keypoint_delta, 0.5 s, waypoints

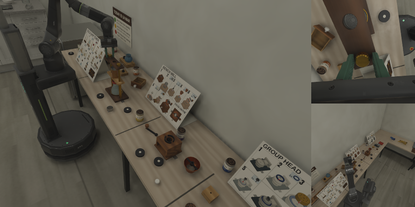R -294 667 1337, 0 100 0, -94 0 -35, 36. Base. Camera 982, 4 64 77, 100 -7 0

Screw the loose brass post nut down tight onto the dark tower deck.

R500500501457501535544501463
